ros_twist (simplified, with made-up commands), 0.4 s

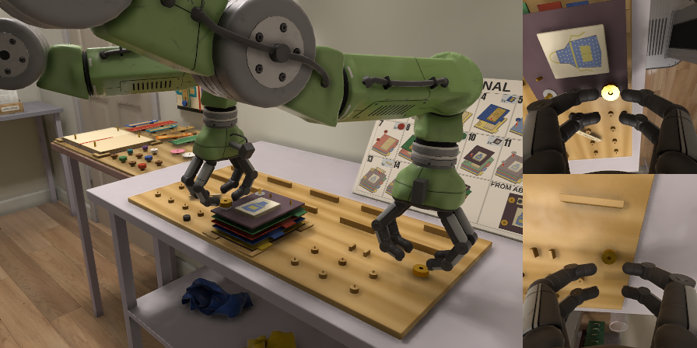R 458 -283 844, -9 -1 -100, 13 -99 0, 32, tips 18 -24 131, 18 24 131, -18 24 130, -18 -23 131. L 374 73 868, 0 9 -100, -99 13 1, 27, tips 19 21 130, 18 -21 131, -18 -20 130, -18 21 130. Base. Camera -100 -529 1183, 66 68 -33, 71 -70 -2

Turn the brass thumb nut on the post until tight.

right_twist: {linear: {x: 0.000, y: 0.000, z: 0.000}, angular: {x: 0.00, y: 0.00, z: 0.00}}
right_gripper: {position: 0.032}
right_thumb: {thumb_x: 0.000, thumb_y: 0.000, thumb_z: 0.000}
right_index: {index_x: 0.000, index_y: 0.000, index_z: 0.000}
right_middle: {middle_x: 0.000, middle_y: 0.000, middle_z: 0.000}
right_ring: {ring_x: 0.000, ring_y: 0.000, ring_z: 0.000}
left_twist: {linear: {x: -0.034, y: -0.014, z: -0.001}, angular: {x: 0.00, y: 0.00, z: 2.12}}
left_gripper: {position: 0.026}
left_thumb: {thumb_x: 0.000, thumb_y: 0.000, thumb_z: 0.000}
left_index: {index_x: 0.000, index_y: 0.000, index_z: 0.000}
left_middle: {middle_x: 0.000, middle_y: 0.000, middle_z: 0.000}
left_ring: {ring_x: 0.000, ring_y: 0.000, ring_z: 0.000}
cmd_vel: {linear: {x: 0.000, y: 0.000}, angular: {z: 0.000}}
